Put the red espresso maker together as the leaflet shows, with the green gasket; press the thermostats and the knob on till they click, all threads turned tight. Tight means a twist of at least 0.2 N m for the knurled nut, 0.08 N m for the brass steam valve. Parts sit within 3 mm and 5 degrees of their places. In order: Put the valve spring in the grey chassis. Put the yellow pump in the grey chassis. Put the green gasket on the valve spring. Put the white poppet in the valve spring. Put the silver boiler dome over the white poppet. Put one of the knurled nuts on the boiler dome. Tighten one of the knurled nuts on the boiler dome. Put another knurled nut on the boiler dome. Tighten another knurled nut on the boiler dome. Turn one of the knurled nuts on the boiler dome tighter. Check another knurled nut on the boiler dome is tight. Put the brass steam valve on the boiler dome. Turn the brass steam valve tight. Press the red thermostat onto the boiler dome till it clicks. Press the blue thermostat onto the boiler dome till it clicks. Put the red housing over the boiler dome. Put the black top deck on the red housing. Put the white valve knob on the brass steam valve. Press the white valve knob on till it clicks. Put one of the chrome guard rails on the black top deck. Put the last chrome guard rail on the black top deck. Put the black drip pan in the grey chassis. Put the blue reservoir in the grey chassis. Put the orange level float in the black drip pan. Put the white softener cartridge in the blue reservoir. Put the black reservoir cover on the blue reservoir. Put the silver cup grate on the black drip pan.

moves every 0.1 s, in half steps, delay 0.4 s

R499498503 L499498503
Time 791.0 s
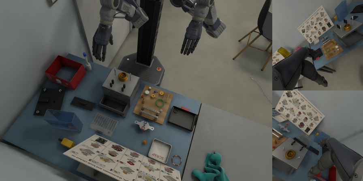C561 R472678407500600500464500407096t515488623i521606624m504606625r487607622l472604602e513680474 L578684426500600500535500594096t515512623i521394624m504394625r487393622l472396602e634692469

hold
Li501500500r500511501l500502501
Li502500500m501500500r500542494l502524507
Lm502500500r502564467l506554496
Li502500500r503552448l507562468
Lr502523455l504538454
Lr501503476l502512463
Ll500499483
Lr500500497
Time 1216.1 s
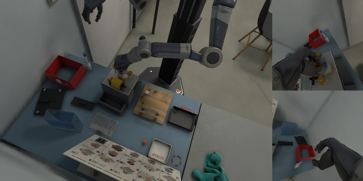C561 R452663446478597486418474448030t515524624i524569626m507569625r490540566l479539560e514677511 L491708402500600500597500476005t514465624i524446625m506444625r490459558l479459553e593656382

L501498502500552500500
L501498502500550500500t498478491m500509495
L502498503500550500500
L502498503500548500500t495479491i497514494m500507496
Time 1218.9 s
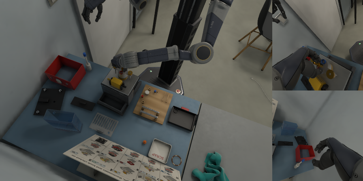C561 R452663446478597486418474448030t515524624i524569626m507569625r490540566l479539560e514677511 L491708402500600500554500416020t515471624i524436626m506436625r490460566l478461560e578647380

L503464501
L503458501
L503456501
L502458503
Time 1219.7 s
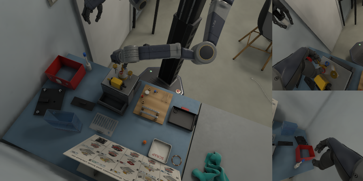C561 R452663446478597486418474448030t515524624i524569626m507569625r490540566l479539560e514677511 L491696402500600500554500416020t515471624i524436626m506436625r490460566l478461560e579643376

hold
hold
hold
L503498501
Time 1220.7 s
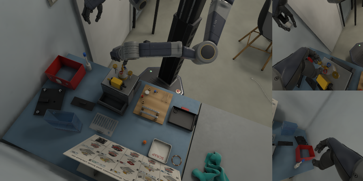C561 R452663446479597486418474448030t515524624i524569626m507569625r490540566l479539560e514677511 L491692402500600500554500416020t515471624i524436626m506436625r490460566l478461560e579642375

L582544458504476502500
L582552458504474502500e598542518
L578556460503474501500e593536526
L574558460503474501500e585538537
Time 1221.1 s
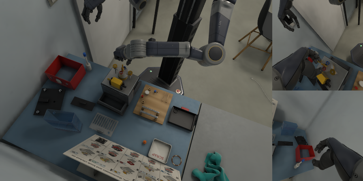C561 R452663446479597486418474448030t515524624i524569626m507569625r490540566l479539560e514677511 L502691395498600501564502423021t515471624i524436626m506435625r490460566l478461560e591644372

L564568466501474502500e571540547
L550582474501474502500e555540552
L536592482501474502500e535538554
L524596489501476502500e519538554
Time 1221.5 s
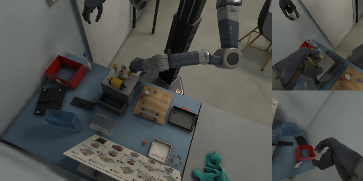C561 R452663446478597486418474448030t515524624i524569626m507569625r490540566l479539560e514677511 L517702387497600503577504436021t515471624i524436626m506435625r490460566l478461560e613653379

L515600494501478502500e504536548
L508602498498482501500e491530542
L504594500498488501500e480522530
L503584501e473516518
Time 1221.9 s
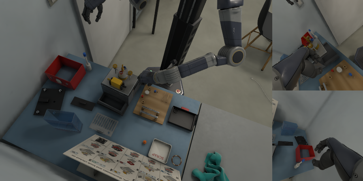C561 R452663446478597486418474448030t515524624i524569626m507569625r490540566l479539560e514677511 L526725382494600503589507455021t515471624i524436626m506435625r490460566l478461560e621662391

L503562501
L501536502
L501514502
L501502502
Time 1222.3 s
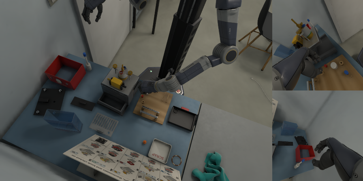C561 R452663446478597486418474448030t515524624i524569626m507569625r490540566l479539560e514677511 L526744382493600503592507461021t515471624i524436626m506435625r490460566l478461560e618668398

hold
hold
hold
hold
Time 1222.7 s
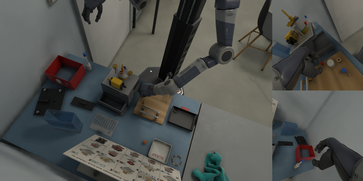C561 R452663446478597486418474448030t515524624i524569626m507569625r490540566l479539560e514677511 L526749382493600503592507461021t515471624i524436626m506435625r490460566l478461560e616668399

hold
L501498502
hold
L501498502
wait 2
L501498502
hold
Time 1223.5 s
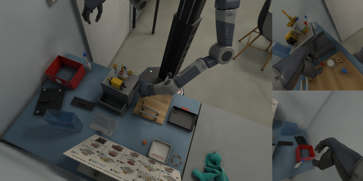C561 R452663446478597486418474448030t515524624i524569626m507569625r490540566l479539560e514677511 L526749382493600502592507461021t515471624i524436626m506435625r490460566l478461560e616668399

L497502502
L489510504
L483522507
L483532507
L490532506
L498526504500500500500
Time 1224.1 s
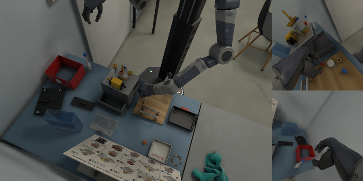C561 R452663446478597486418474448030t515524624i524569626m507569625r490540566l479539560e514677511 L525750382493600503592507461021t515471624i524436626m506435625r490460566l478461560e614668398

L501516502
hold
hold
hold
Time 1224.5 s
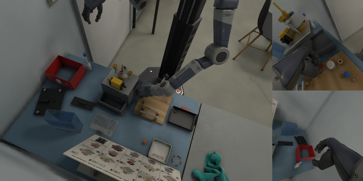C561 R452663446478597486418474448030t515524624i524569626m507569625r490540566l479539560e514677511 L522756383493600503592507461021t515471624i524436626m506435625r490460566l478461560e608669398

hold
hold
Lt500496500i500506499m500504500
Lt500495500i500507499m500505500
Lt500495500
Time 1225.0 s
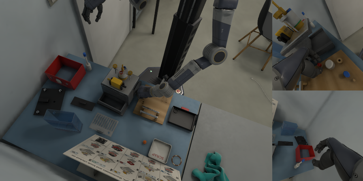C561 R452663446478597486418474448030t515524624i524569626m507569625r490540566l479539560e514677511 L522757383493600503592507461021t515471624i524436626m506435625r490460566l478461560e607669398

Lt500495500i500505500m500505500
Lt500496500i500504500m500505500
Lt500499500i500503500m500505500
Lt500496499i499502499m500501499
Lt501489496i498504498m500503497r500500498l501500498
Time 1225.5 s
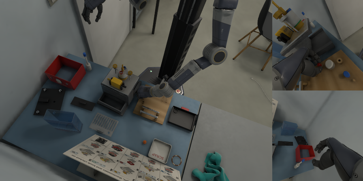C561 R452663446478597486418474448030t515524624i524569626m507569625r490540566l479539560e514677511 L522757383493600503592507461010t515466625i524442625m506440625r490460566l478461560e607669398

Lt502485495i498506498m500505497r500500497
Ll501499497
Li499507498r500500497l501500497
Lm500506497r500500497
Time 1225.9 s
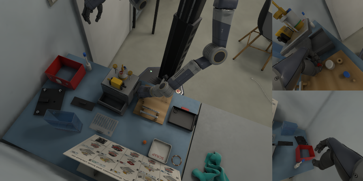C561 R452663446478597486418474448030t515524624i524569626m507569625r490540566l479539560e514677511 L522757383493600503592507461007t515466625i524444625m506442626r490460566l478461560e607669398

Lr500500497l500500498
Lr500500497l500500498
hold
Lr500499497l500499498
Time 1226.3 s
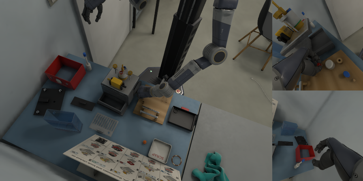C561 R452663446478597486418474448030t515524624i524569626m507569625r490540566l479539560e514677511 L522757383493600503592507461005t515463624i524444626m506442625r490460562l479461556e607669398

hold
hold
Lr499499499l500499499
hold
hold
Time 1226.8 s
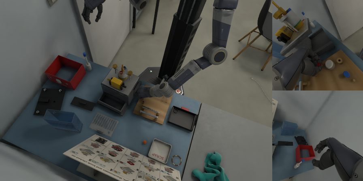C561 R452663446478597486418474448030t515524624i524569626m507569625r490540566l479539560e514677511 L522757383493600503592507461005t515464624i524444625m506443625r490459558l479460552e607669398

Lr500499499l500499499
hold
hold
hold
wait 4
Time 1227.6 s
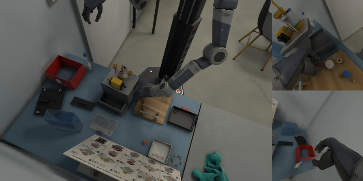C561 R452663446478597486418474448030t515524624i524569626m507569625r490540566l479539560e514677511 L522757383493600503592507461005t515464624i524444625m506443625r490458556l478458551e607669398

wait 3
L501474502
L501448502e528492489
L503424501
L503406501
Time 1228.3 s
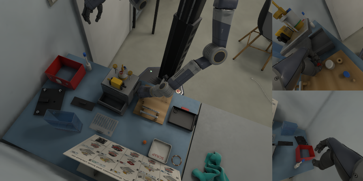C561 R452663446478597486418474448030t515524624i524569626m507569625r490540566l479539560e514677511 L522757383494600503592507461005t515464624i524444625m506443625r490458556l478458551e607669398

L501400502500496500500t502487495i498507497m499506498r500499499
L499400503502492499500t502485495i498508497e534482483
L496400505502488499500t502483494i498509496m500507497e528480480
L492400507500486500500m500508497
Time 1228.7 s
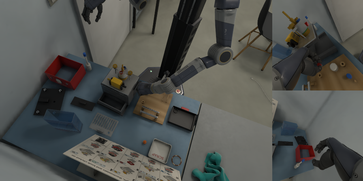C561 R452663446478597486418474448030t515524624i524569626m507569625r490540566l479539560e514677511 L522739383493600502592507462005t515464624i524444625m506443625r490458556l478458551e616667397

L484402509500484500500t502483494
L476406514502484499500
L459418521502486499500
L440432527500486500500
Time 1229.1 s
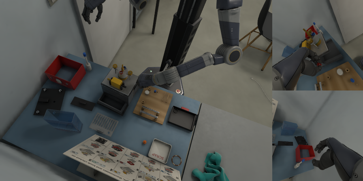C561 R452663446478597486418474448030t515524624i524569626m507569625r490540566l479539560e514677511 L521719384493600502595507469004t515463624i524445625m506443625r490457556l478458551e622664394

L425446534500484500500
L421454538500484500500e425484469
L419462539499486503500e421482474
L421474538499486503500
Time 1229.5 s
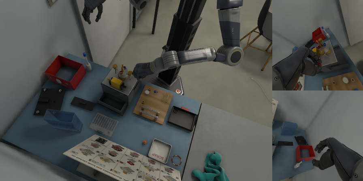C561 R452663446478597486418474448030t515524624i524569626m507569625r490540566l479539560e514677511 L510699388493600501598507482004t515463624i524445625m506443625r490457556l478458551e617661388

L442512528501488502500
L468546516501490502500
L489548509
L500532504498498501500
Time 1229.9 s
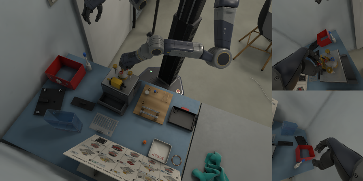C561 R452663446478597486418474448030t515524624i524569626m507569625r490540566l479539560e514677511 L492693396493600500599507493004t515463624i524445625m506443625r490457556l478458551e599658383

L504514500m500509496
hold
hold
hold
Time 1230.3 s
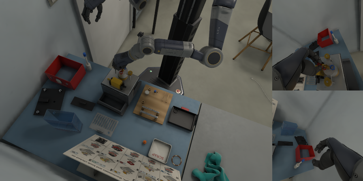C561 R452663446478597486418474448030t515524624i524569626m507569625r490540566l479539560e514677511 L489702398493600500600507496004t515463624i524445625m506443625r490457556l478458551e595661386

hold
hold
hold
hold
hold
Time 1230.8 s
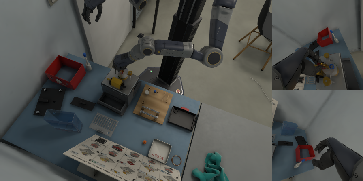C561 R452663446479597486418474448030t515524624i524569626m507569625r490540566l479539560e514677511 L489702398493600500600507496004t515463624i525445625m506443625r490457556l478458551e596661387

hold
L500506500501500502500
L502514499
L503514501
L504510502
L502506503
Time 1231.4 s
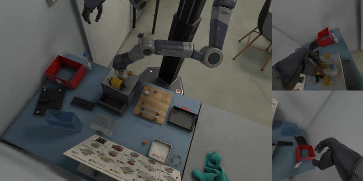C561 R452663446478597486418474448030t515524624i524569626m507569625r490540566l479539560e514677511 L489703398492600500600508496004t515463624i525445625m506443625r490457556l478458551e596661387

hold
hold
hold
hold
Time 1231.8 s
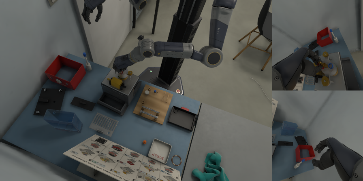C561 R452663446478597486418474448030t515524624i524569626m507569625r490540566l479539560e514677511 L489705398492600500600508496004t515463624i525445625m506443625r490457556l478458551e596662388

hold
Lm499510495
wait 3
L503500501501500502500
L503502501
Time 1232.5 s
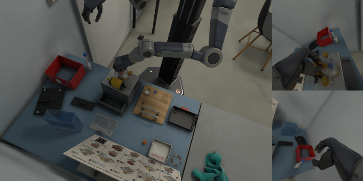C561 R452663446478597486418474448030t515524624i524569626m507569625r490540566l479539560e514677511 L489705398492600500600508496004t515463624i524445625m506443625r490457556l478458551e596662388

L503504501
L503504501
L503504501
L503504501
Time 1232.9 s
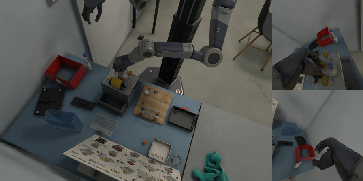C561 R452663446478597486418474448030t515524624i524569626m507569625r490540566l479539560e514677511 L489705398491600501600509496004t515463624i524445625m506443625r490457556l478458551e597662388

hold
hold
hold
hold
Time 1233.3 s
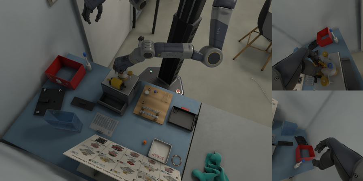C561 R452663446478597486418474448030t515524624i524569626m507569625r490540566l479539560e514677511 L489707397491600501600509496004t515463624i524445625m506443625r490457556l478458551e597663389

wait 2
Lt503480492i497509496m500511494
L501504502t503475489i497512495m499513493
L501510502t503474489
L501512502m499514493
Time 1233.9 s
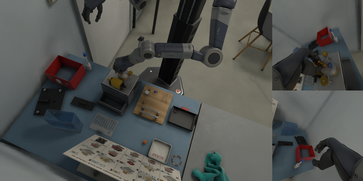C561 R452663446478597486418474448030t515524624i524569626m507569625r490540566l479539560e514677511 L489707397491600501600509496004t515463624i524445625m506443625r490457556l478458551e597663389

L503514501m501512494
L500518500
L500524500
L501526502
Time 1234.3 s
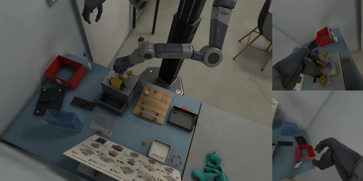C561 R452663447478597486418474448030t515524624i524569626m507569625r490540566l479539560e514677511 L489708398491600501600509496002t515462624i525446624m504444624r490457556l478458551e597663389

L502528503t502473488
hold
hold
L497502499500500500500
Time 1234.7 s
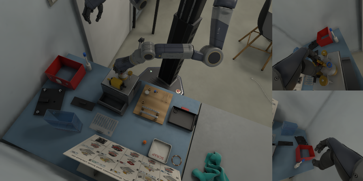C561 R452663447478597486418474448030t515524624i524569626m507569625r490540566l479539560e514677511 L489709397490599501599510497002t516462624i525446624m506444624r490457556l478458551e597663390

hold
hold
hold
L501500502
